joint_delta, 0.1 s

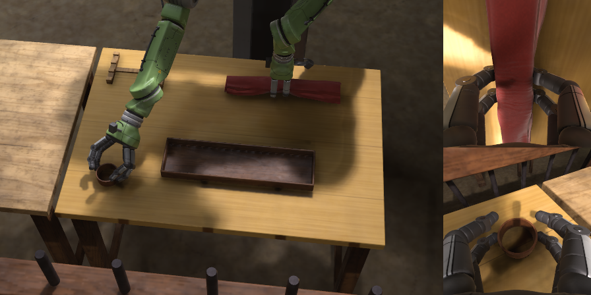R joints 15 28 -1 40 127 13 -39, 721 -404 35, 79 -36 -50, -42 -91 0, 53, tips 18 -34 147, 18 35 146, -18 37 147, -18 -37 147. L joints -28 -24 33 85 142 115 -9, 348 55 13, 0 0 -100, 100 3 0, 17, tips 18 16 143, 18 -17 143, -18 -17 143, -18 15 142. Torso joints 748. Base. Camera 1654 54 1589, -56 -8 -83, -13 99 -1

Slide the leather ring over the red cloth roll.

R500501499500499500501501t500500500i500500500m500491499r500508499 L498495501504499501501485t500478490i500532483m500532484r500469484
